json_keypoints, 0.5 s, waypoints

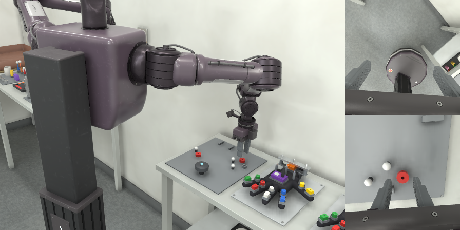R 499 -350 50, 0 0 -100, 96 -27 0, 36. L 424 286 315, 0 0 -100, 39 -92 0, 110. Base. Camera -679 -684 747, 79 45 -41, 50 -87 1
{"right": {"points": [499.4, -350.2, 169.6, 471.9, -342.6, 49.7, 526.0, -358.0, 49.5]}, "left": {"points": [424.3, 287.0, 434.7, 449.3, 226.6, 314.9, 398.8, 346.4, 314.5]}, "base": [0.0, 0.0, 0.000]}

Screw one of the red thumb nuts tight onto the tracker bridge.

{"right": {"points": [499.0, -351.7, 136.3, 471.7, -344.0, 16.4, 525.9, -359.4, 16.3]}, "left": {"points": [424.2, 287.2, 434.6, 449.2, 226.7, 314.9, 398.7, 346.5, 314.4]}, "base": [-0.1, 0.0, 0.000]}
